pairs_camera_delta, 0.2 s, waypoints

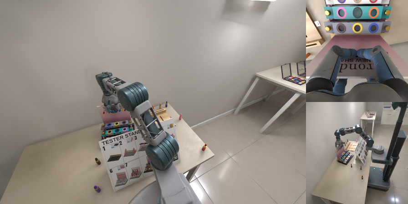R -281 58 813, -2 72 70, -84 -39 38, 7, tips 0 -12 156, 12 0 156, 0 14 156, -14 0 157. Base. Camera 758, 0 -78 -63

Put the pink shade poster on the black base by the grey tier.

position x=+0 y=+13 z=+11 rotation rx=+0.0 ry=+0.2 rz=-0.1 grip=-7 thumb thumb_x=-1 thumb_y=+16 thumb_z=-9 index index_x=-27 index_y=+0 index_z=-18 middle middle_x=-2 middle_y=-26 middle_z=-17 ring ring_x=+29 ring_y=+0 ring_z=-20
